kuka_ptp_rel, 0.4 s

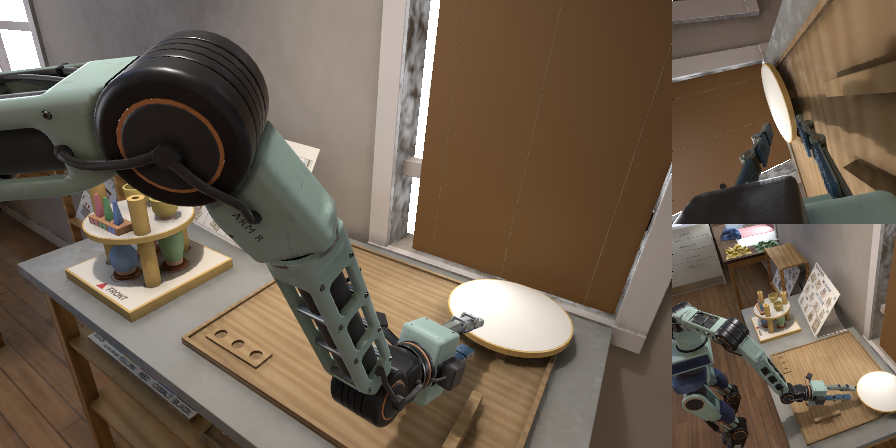R joints 58 75 13 87 -53 -50 95, 626 -402 71, 94 -11 -33, -33 3 -94, 43. Torso joints 426. Base. Camera 52 -542 539, 73 52 -44, 59 -81 2

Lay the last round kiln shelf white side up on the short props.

PTP_REL {A1 0.10, A2 2.64, A3 0.03, A4 -3.41, A5 -0.53, A6 0.01, A7 1.11}
